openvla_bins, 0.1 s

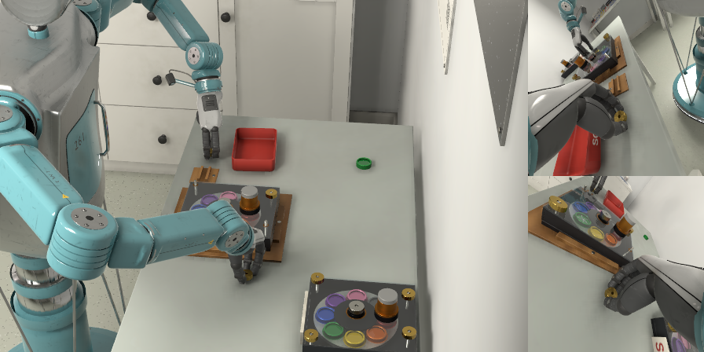R -34 189 1724, 1 82 57, 46 -51 73, 16, tips 15 31 124, 24 63 125, 6 61 125. L -130 -62 2091, 1 82 57, -22 -56 80, 17, tips 15 -32 124, 24 -64 125, 6 -63 124. Base. Camera 1150, -1 -82 -57

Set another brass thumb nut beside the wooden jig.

128 128 128 128 129 129 48 128 128 128 128 128 128 128 128 128 128 128 128 128 129 129 50 128 128 128 128 128 128 128 127 128 128 128 128
